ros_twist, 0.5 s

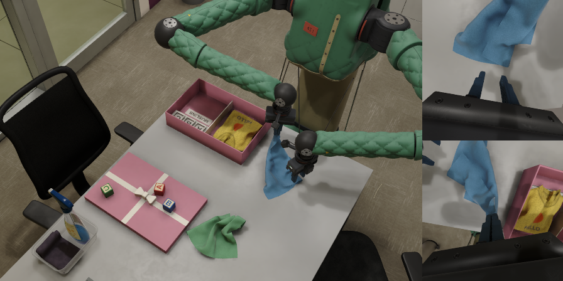R 566 53 904, 0 -1 -100, 44 -90 1, 2. L 666 210 845, 0 0 -100, -93 36 0, 33. Base. Camera 1670 474 2324, -51 -34 -79, -56 83 1

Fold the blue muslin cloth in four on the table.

right_twist: {linear: {x: -0.009, y: -0.005, z: -0.016}, angular: {x: 0.00, y: 0.00, z: -0.49}}
right_gripper: {position: 0.000}
left_twist: {linear: {x: -0.008, y: -0.050, z: -0.031}, angular: {x: 0.01, y: -0.01, z: 0.59}}
left_gripper: {position: 0.033}
cmd_vel: {linear: {x: 0.000, y: 0.000}, angular: {z: 0.000}}
